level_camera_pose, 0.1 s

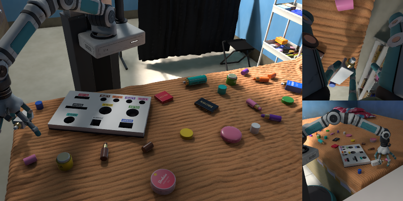R -510 680 752, 0 100 0, -90 0 44, 131, tips 0 -119 127, 110 -36 130, 38 53 147, -22 31 146, -39 -13 147. Base. Camera 1398, 0 59 81, 100 -1 0
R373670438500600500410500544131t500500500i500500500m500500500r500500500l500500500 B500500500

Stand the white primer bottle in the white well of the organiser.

R372670438500600500410500544117i501500499r498490498l504509498 B502510500
